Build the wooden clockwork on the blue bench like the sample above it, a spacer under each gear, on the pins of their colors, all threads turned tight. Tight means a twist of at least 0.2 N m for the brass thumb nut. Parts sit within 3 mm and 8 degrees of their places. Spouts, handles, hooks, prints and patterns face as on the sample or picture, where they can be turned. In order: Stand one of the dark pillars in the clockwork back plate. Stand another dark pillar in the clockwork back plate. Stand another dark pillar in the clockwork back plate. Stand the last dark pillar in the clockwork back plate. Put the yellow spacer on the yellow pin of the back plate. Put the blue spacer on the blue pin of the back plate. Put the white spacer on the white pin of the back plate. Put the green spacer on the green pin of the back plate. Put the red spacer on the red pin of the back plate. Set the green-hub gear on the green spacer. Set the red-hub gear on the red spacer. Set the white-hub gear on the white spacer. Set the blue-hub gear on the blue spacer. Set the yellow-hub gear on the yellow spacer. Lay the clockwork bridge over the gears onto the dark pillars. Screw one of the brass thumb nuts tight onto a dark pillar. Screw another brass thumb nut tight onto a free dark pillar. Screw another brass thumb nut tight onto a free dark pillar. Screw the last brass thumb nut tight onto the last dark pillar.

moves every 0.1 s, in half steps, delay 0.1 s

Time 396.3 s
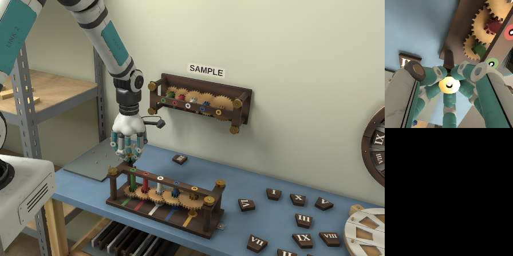C526 R458637491500600499411500454022t500482646i517495646m512516647r490516647l482495646e427497434

R500502497500606500500
R498502499501606498500
R498502499501606498500
R500502500500606500500
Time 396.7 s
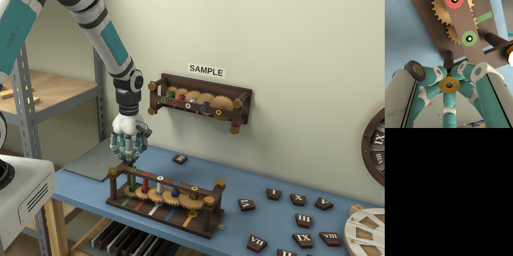C526 R458637491500600500405500531022t500482647i517494646m511516646r490516647l483495646e427497434

R500502500500606500500
R500502500500606500500
R500502500500604500500
R500502500500604500500
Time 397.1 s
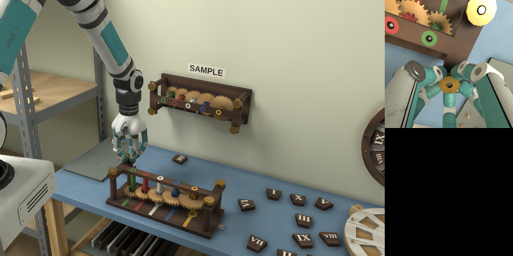C526 R458637491500600500456500590022t500482647i517494646m511516646r490516647l483495646e427497434

R500502500501606498500
R500502500501606498500t501518490m485478483r514478483
R500502500500606500500
R500504500500606500500
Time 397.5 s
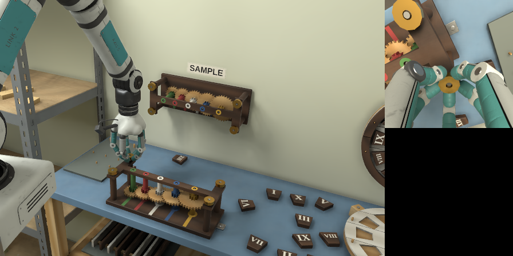C526 R458637491500600500534500594022t500482647i517494646m511516646r489516646l482494646e426497434

R500502500500604500500
R500502500500604500500
R501504498501606498500
R501502498501606498500
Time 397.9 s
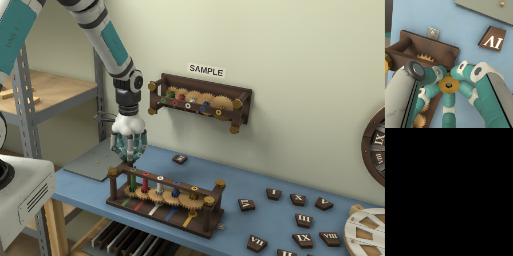C526 R458637491500600500591500542022t500482647i517494646m512516646r489515646l482494646e427497434

R501502498500606500500
R501504498500606500500
R501502498500606500500
R501502498500604500500
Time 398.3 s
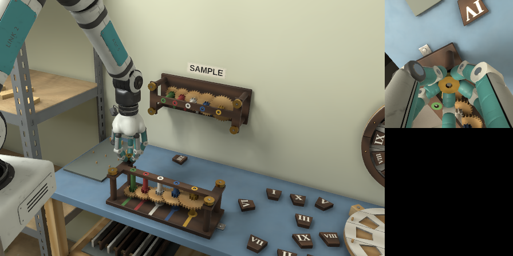C526 R458638491500600500593500464022t500482647i517494646m512516646r489515646l482494646e426497434

R500504497500604500500t501518490i475507483r515478484
R500502497501606498500t501518490
R500502497500606500500t501518490
R500504497500606500500t501514492i480506488m488483488r511483488l516508490
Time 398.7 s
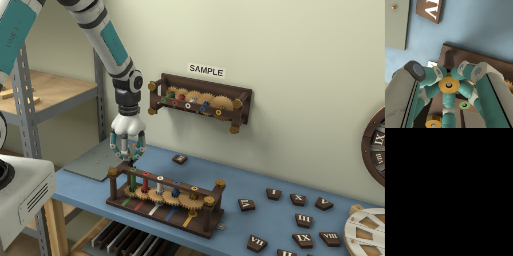C526 R458638491500600500539500408022t500482647i517494646m512516646r489516647l482494646e426497434

R500504497500606500500t500505498i493502497m496494497r504494497l506503497
R500504497500598500500t500499500i500499500m500500501r500499500l500500501
R500504497500560500500i500499500m500500499r499500500l499500500
R498504496500522500500t500499500i500500499m500500499
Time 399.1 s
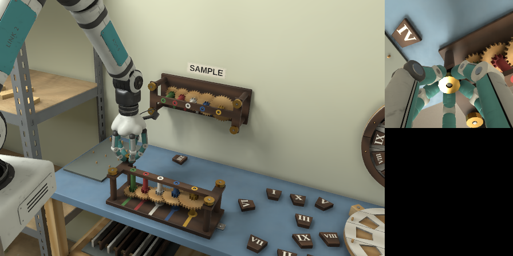C526 R458638491500600500468500405025t500480647i518494647m513517647r488517647l481494647e427497434

Ri500500499m500500499r500500499l499500499
Rt500497500i502500500m501502500r498502500l497499500
Rt500493499i507498500m504506500r496505499l493498500
R500500497t500493499i508498500m504506500r496505500
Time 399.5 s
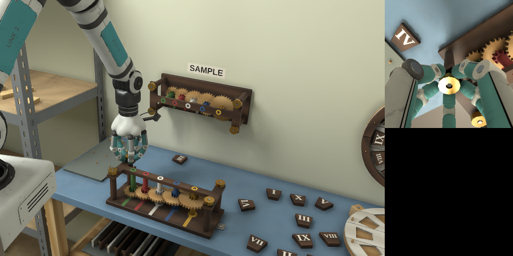C526 R458638491500600500464500407029t500478647i520493647m514518646r487518647l479493646e427497434

R500498497500472500500t500496499i505498500m502503500r497503500l496499500
R500496497500428500500t500499500i502500500r499501500
R500496500500404500500t500501500m499499500
R500496500500398500500
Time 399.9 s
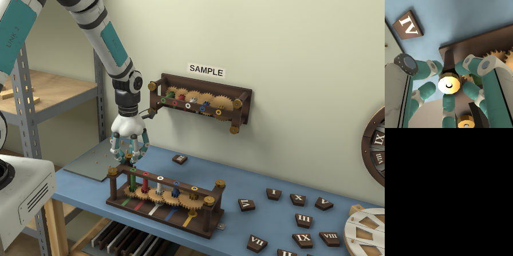C526 R458638491500600500499500400039t500472646i526492647m517522646r484522646l474492646e426497434

R500496497500396500500i499500500
R500496497500396500500
R501496498500396500500
R501496498500396500500
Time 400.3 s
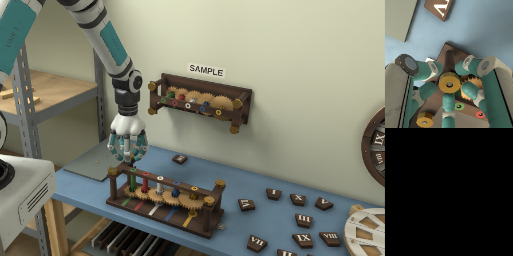C526 R458637491501600500570500429038t500473646i525492646m516522646r484522646l474492646e426497434

R501498498500396500500
R500498497499396502500
R500498497499396502500
R501498498500396500500
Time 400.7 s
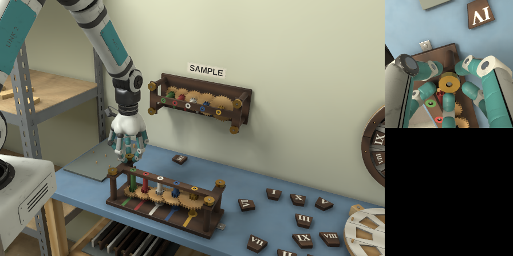C526 R458637491500600500600500501038t500473646i525492646m516522646r484522646l474492646e426497434

R500498500500396500500
R498498499500396500500
R500498497500396500500
R501498498500396500500
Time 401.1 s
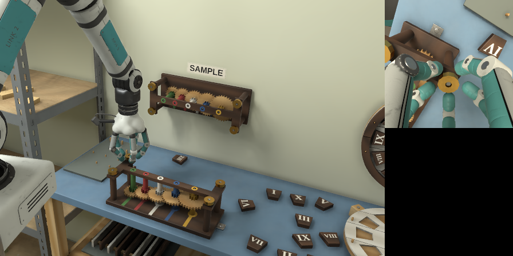C526 R458637491501600500569500572038t500473646i525492646m516522646r484522646l474492646e426497434

R501498498500396500500
R500498497500396500500
R500496497500396500500
R500498497499396502500
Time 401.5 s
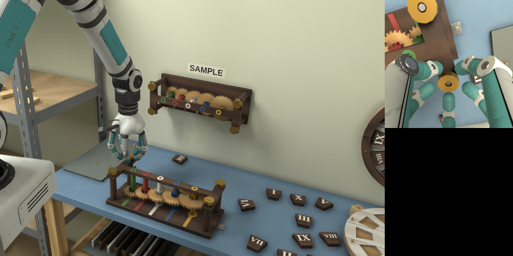C526 R458637491501600500496500600038t500473646i525492646m516522646r484522646l474492646e426497433

R500498497499396502500
R500498500500396500500
R500498500500396500500
R500498497500396500500
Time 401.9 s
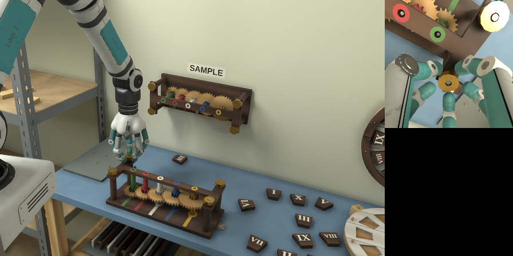C526 R458637491500600500426501567038t500473646i525492646m516522646r484522646l474492646e426497433

R500498497500396500500
R501498498500396500500
R501500498500396500500
R500500497500396500500t500499500
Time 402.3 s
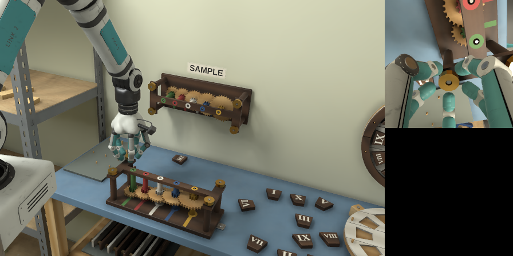C526 R458637491501600499400501493038t500473646i525492646m516522646r484522646l474492646e426497433

R500500497500396500500t500503500i497501500m498498500r502498500l503501500
R501500498502396501500t500504500i496501500m497497500r502497500l504501500
R501500498500424500500i495501500m497497500r502497500
R500498497500468500500t500504500i495502500m498496500r503496500l504501500
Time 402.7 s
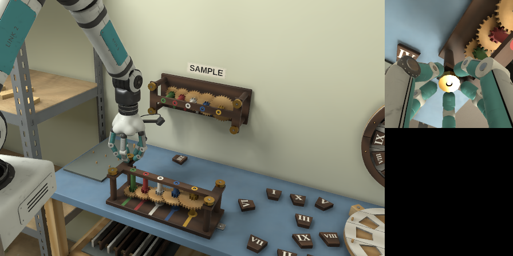C526 R458637491500600500433500426032t500476646i523493647m514520646r486520646l477493646e426497434

Rt500504500i495502500m498496500l504501500
R500498497500500500500t500504500i499500500m498496500r503496500l504501500
Rt500500501m497496500r503496500l504501500
R498500499500528500500t500499500m500501500r500500499l504501500
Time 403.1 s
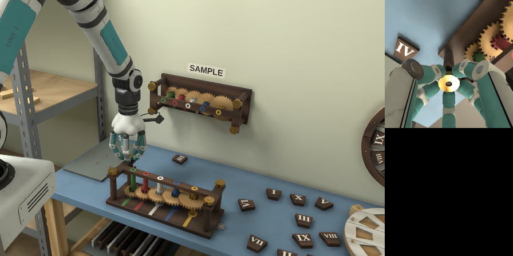C526 R458637491501600500439500421025t500479647i520493647m512516647r488517647l480494646e426497433

R501500498500570500500t500505497i491503496m496495496r504495496l505502497
R501500498500596500500t500513493i482507490m490487490r509487491l514505491
R500498497500604500500t500518490i475510484m485480485r514480486l522507485
R500498497501604498500i475510484m485480485r515479485l523506485
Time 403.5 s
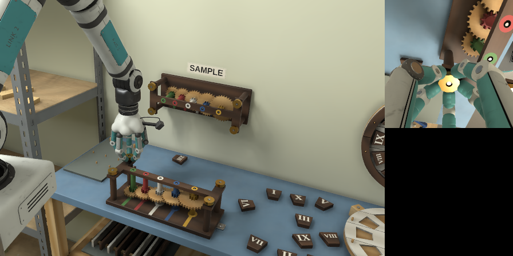C526 R458637491500600499407500464022t500481646i518493646m511515646r489516646l482495646e426497434

R500498497501604498500r515481485
R498496499500604500500l523505486
R498496499500604500500r515481486
R500498497500604500500t500517491
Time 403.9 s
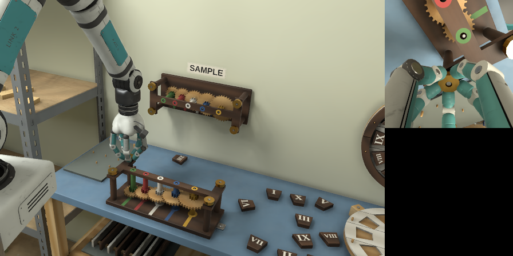C526 R458637491501600500406501533021t500481646i518492646m511515645r488515646l482495646e426497434

R500498497502604501500
R498496499501604498500
R498498499500604500500i477511484l523504485
R498498499500604500500
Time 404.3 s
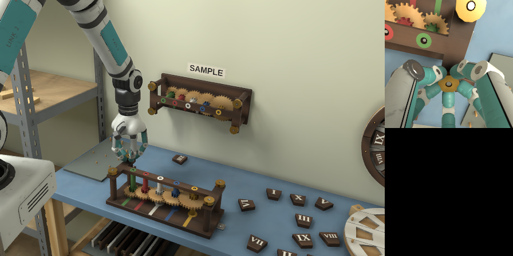C526 R458637491501600500467501594021t500481646i517493646m511515645r488515646l482495646e426497434

R498498499500606500500
R498498499500606500500
R500498497501604498500
R498498499501604498500
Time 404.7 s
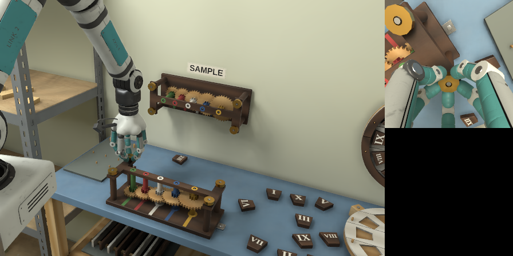C526 R458637491500600499545500589021t500481646i518493646m511515646r488515646l482495646e426497434

R498498499500604500500i477511485r517482485
R498498499502604501500
R498498499501604498500
R498498499500604500500
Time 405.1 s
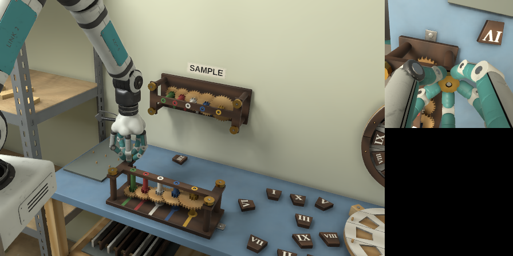C526 R458637491500600500595500530022t500482646i518493646m511515646r488515646l482495645e426497434

R498498499500604500500
R500498497500604500500
R500498497501604498500
R498498499501604498500
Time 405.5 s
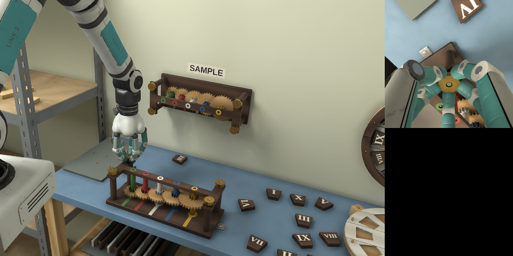C526 R458638491500600499588500453022t500482646i518493646m511515646r488515646l482495645e426497434

R498498499500604500500
R500498497500604500500
R500498497500604500500t500515491i478510486m486481486r516482486l522503487
R500498497500604500500t500508496i489506494m493490494r508491494l511501494
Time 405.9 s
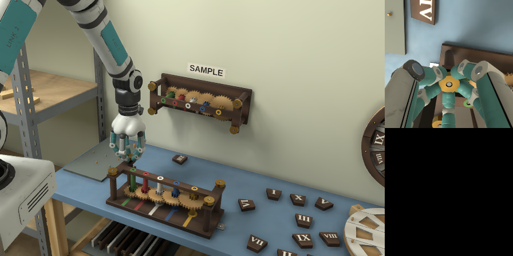C526 R458638491500600500528499404022t500482646i518493646m511515646r489515646l483495645e426497434

R500498497500604500500t500501500i499500500m499500500r500500501l500501500
R500498497500578500500t500499500i501500500m500501500r500501500l499500500
R500498497500534500500r500501500
Rt500500499i500501499m500500499r500500499l500499499
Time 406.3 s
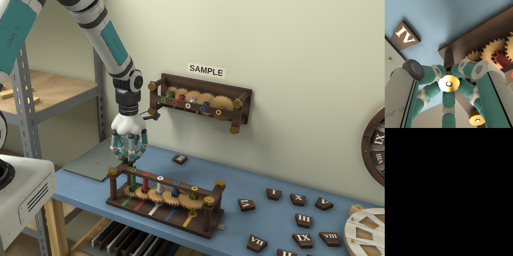C526 R458637491500600499464500407025t500480647i520492647m512516647r488517647l480495646e426497434

Rt500499499i501500499m501501499r499501499l499499499
Rt500495499i505499499m503505499r497504499l495498499
Rt500493500i507499499m503505500r496505500l494498500
R500498500501494498500t500495501i505500500r497504501l496498501
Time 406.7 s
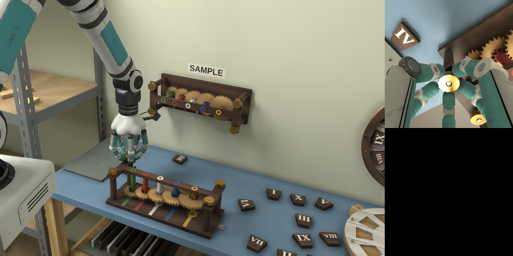C526 R458637491500600499464499407031t500476646i522492646m514519645r486519646l478494645e426497434

R500498500501456498500t500498501m501502501
R500496497500416500500i500500501l499499501
R500496497499400502500
R501496498499396502500
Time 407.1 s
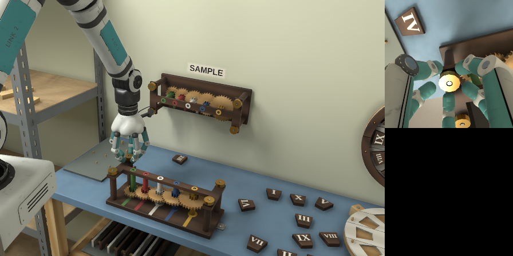C526 R458637491501600500506500400038t500473647i526491647m516522646r484522647l475492646e426497434

R501498498502396501500
R501498498502396501500
R500496497500396500500
R498496499500396500500
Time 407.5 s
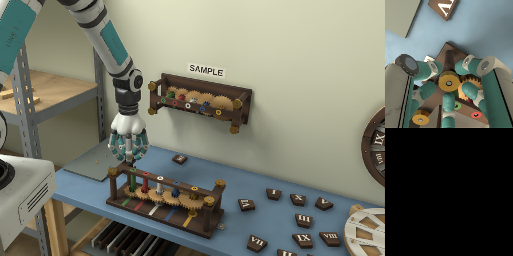C526 R458637491500600500576500435038t500473647i526491647m516522646r484522647l474492646e426497433

R498498499500396500500
R501500498500396500500
R501500498500396500500
R501498498500396500500
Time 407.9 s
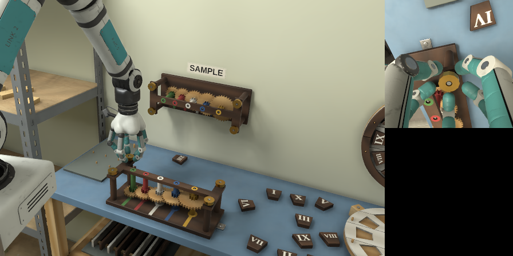C526 R458637491501600500600499509038t500473647i526491647m516522646r484522647l474492646e426496433

R500498497499396502500
R500498497499396502500
R501498498500396500500
R501498498500396500500
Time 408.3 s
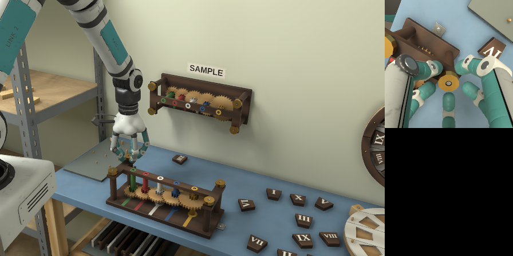C526 R458637491500600500563500578038t500473647i526491647m516522646r484522647l474492646e426497433

R500498497500396500500
R498498499500396500500
R498498499500396500500
R500500497500396500500
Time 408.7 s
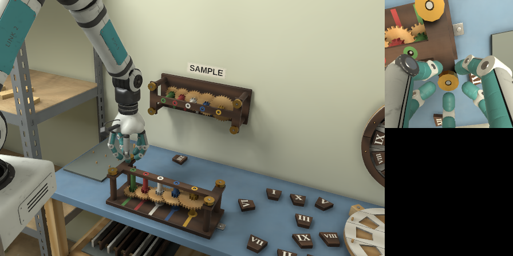C526 R458637491501600500488500599038t500473647i526491647m516522646r484522647l474492646e426496433

R501500498500396500500
R501498498500396500500
R500498497500396500500
R500498497500396500500
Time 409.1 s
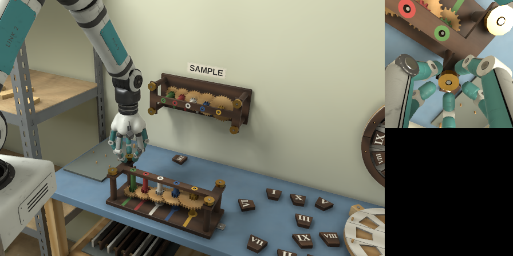C526 R458637491501600500420500561038t500473647i526491647m516522646r484522647l474492646e426497433

R500498497500396500500
R501500498500396500500
R501500498500396500500
R500500497500396500500t500502500i498501500m499499500r501499500l501500500
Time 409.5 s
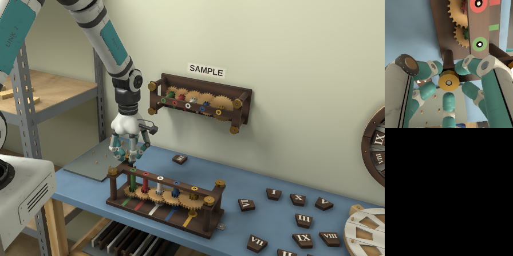C526 R458637491500600500401500485038t500473647i526491647m516522646r484522647l474492646e426497433

R500500497500396500500t500505500i495502500m497496500r503496500l504501500
R498500499500404500500t500505500i495502500
R498500499500440500500t500505500i494502500m497496500r503496500l504501500
Rt500505500i494502500m497496500r503496500l504502500
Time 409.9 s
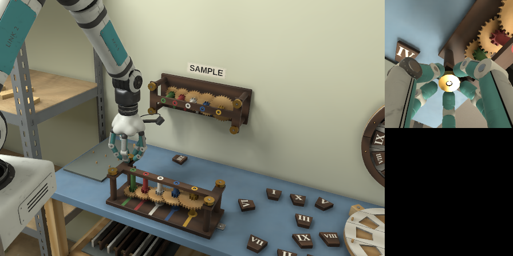C526 R458637491501600500436500423030t500478647i521493647m513519647r486519647l477493646e426497434

Rt500505500i499500499m497496500r503496500l504502500
R501498498t500500499m500499500r503495500l504502500
R501500498500508500500t500502499i497501499m499498499r501499499l501500500
R500500497500544500500t500509496i487504494m493490494r506492494l509503495
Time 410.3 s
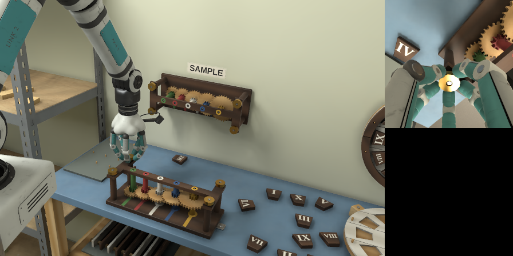C526 R458637491501600500438500421025t500479647i521493647m512518648r489516648l481494647e426497434

R501498498500584500500t500515493i479507489m488483489r511485489l517505490
R501498498500602500500t500520489i473509483m484478483r515479484l524507484
R500498497500604500500
R500498497500604500500
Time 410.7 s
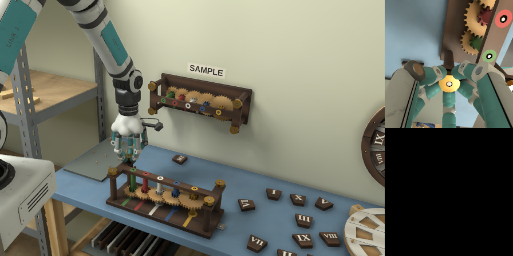C526 R458638491500600500404500472022t500481647i518495647m511517646r490515646l482494646e426497434

R500498497500604500500m486478484
R500498497501604498500l522508485
R500498497501604498500
R498498499500604500500
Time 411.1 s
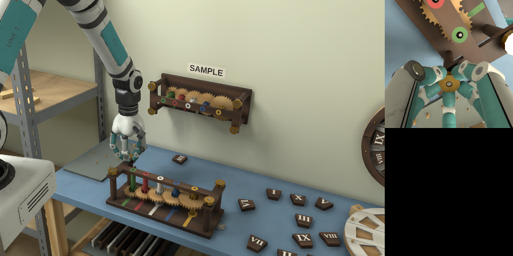C526 R458638491501600500413501549022t500481647i518495646m510517646r489515646l482494646e426497434

R498498499500604500500
R498498499500604500500
R498498499502604501500i475507484m487477484l522509485
R498498499501604498500
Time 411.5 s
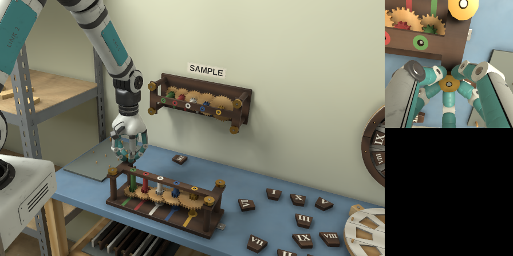C526 R458638491500600499475501597022t500481647i518495646m510516646r489515646l482494646e426497434

R498498499501604498500
R498498499500604500500
R498498499500604500500
R498498499501604498500
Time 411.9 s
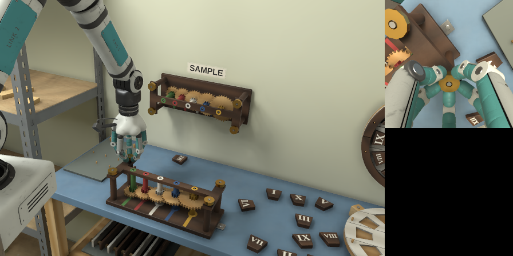C526 R458638491500600499552501586022t500481647i518494646m511516646r490515646l482494646e426497434

R498498499501604498500
R498498499500606500500
R498498499500606500500
R498498499501604498500
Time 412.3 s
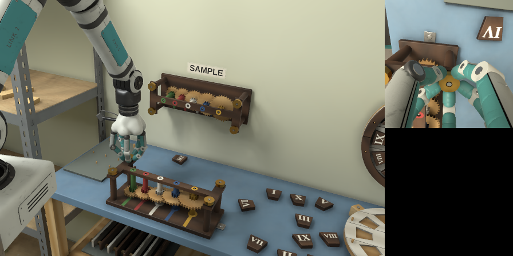C526 R458638491500600499598500522022t500482647i518494646m511516646r490515646l482494646e427497434

R498498499501604498500
R498498499500604500500
R500498500500604500500
R500498500501604498500
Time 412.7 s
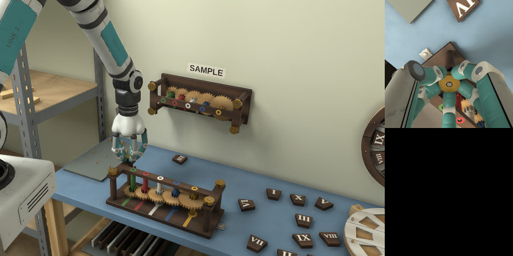C526 R458638491500600499584500446022t500482647i518494646m511516646r490515646l482494646e426497434

R500498500501604498500
R500498500500604500500r513479484l521508486
R500498500500604500500t500514492i481506489m490482489r510483489l517506490
R501498498500604500500t500505498i493502497m496494497r504494497l506502497
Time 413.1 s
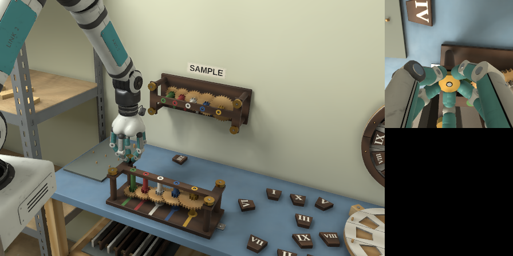C526 R458638491500600500519499402022t500482647i518494647m511516646r490515646l482494646e426497434

R501498498500596500500t500499500i500499500m500501500r500501500l499500500
R500498497500560500500
Rt500499499i500500499m500500499r500500499
Ri500500499m500500499r500500499l500500499
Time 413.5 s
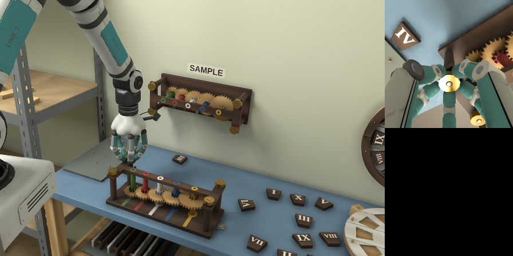C526 R458638491500600500464500407026t500480647i520493647m512518647r489517647l480494646e426497434

R501500498500500500500t500498499i502500499m502502499r498502499l498499499
Rt500493500i506498500m504505500r496505500l493498500
R500498497i506498500r496505500
Rt500496500i504499500m502502500l496498501
